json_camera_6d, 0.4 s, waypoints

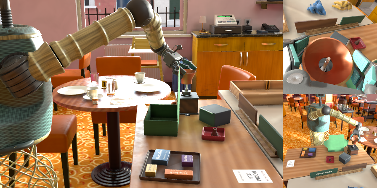R 245 -112 1721, 67 67 -33, -62 25 -74, 97. Base. Camera 1408, -2 -96 -29
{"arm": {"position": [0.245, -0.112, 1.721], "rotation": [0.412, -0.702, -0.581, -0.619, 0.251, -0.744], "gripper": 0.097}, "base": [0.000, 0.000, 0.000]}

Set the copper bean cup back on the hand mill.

{"arm": {"position": [0.245, -0.077, 1.732], "rotation": [0.413, -0.701, -0.581, -0.618, 0.253, -0.744], "gripper": 0.092}, "base": [0.000, 0.000, 0.000]}
